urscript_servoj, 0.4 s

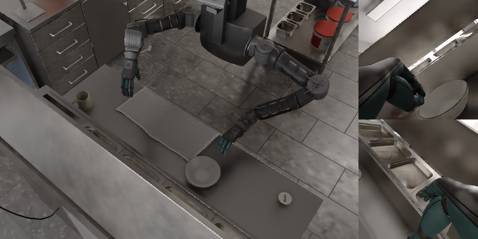R joints 91 28 -57 79 -111 85 -157, 650 -100 1212, 3 7 -100, 91 40 5, 96, tips 15 -12 123, 21 106 124, 4 106 125, -13 107 122. L joints 80 87 -103 126 -19 -41 105, 561 356 983, 67 0 -74, -74 0 -67, 0, tips 15 -42 123, 22 -51 125, 4 -50 125, -12 -51 122. Torso joints 318. Camera 1386 809 2436, -46 -40 -79, -63 77 -2
servoj([1.5838, 0.4818, -0.9929, 1.3759, -1.9288, 1.4832, -2.7360]) # right
rq_move(0) # right
set_thumb([0.015, -0.012, 0.123]) # right
set_index([0.021, 0.106, 0.124]) # right
set_middle([0.004, 0.106, 0.125]) # right
set_ring([-0.013, 0.107, 0.122]) # right
servoj([1.3928, 1.5135, -1.8015, 2.2028, -0.3342, -0.7167, 1.8360]) # left
rq_move(255) # left
set_thumb([0.015, -0.042, 0.123]) # left
set_index([0.022, -0.051, 0.125]) # left
set_middle([0.004, -0.050, 0.125]) # left
set_ring([-0.012, -0.051, 0.122]) # left
set_torso([0.318])

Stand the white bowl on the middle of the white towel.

servoj([1.5844, 0.4809, -0.9930, 1.3744, -1.9290, 1.4828, -2.7365]) # right
servoj([1.3062, 1.3650, -1.8252, 2.1432, -0.4327, -0.8753, 1.9350]) # left
rq_move(197) # left
set_thumb([0.015, -0.025, 0.124]) # left
set_index([0.022, -0.068, 0.127]) # left
set_middle([0.004, -0.067, 0.126]) # left
set_ring([-0.012, -0.067, 0.122]) # left
